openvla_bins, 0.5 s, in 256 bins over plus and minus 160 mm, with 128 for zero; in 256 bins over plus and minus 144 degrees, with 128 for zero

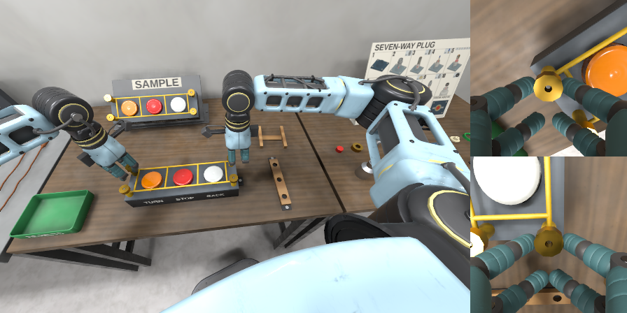R 7 1 536, 0 60 80, -9 -80 60, 20, tips 18 -18 131, 19 19 131, -19 8 128, -19 -8 127. L -318 42 505, 0 59 81, 89 37 -28, 20, tips 18 18 131, 19 -19 131, -19 -11 129, -19 11 129. Base. Camera 528, 0 -60 -80

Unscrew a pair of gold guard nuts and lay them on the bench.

116 120 134 128 94 82 11 128 128 128 128 128 128 128 128 128 128 127 129 142 123 131 128 94 82 12 128 127 128 128 130 128 128 129 128 128 127 128 128 128 128
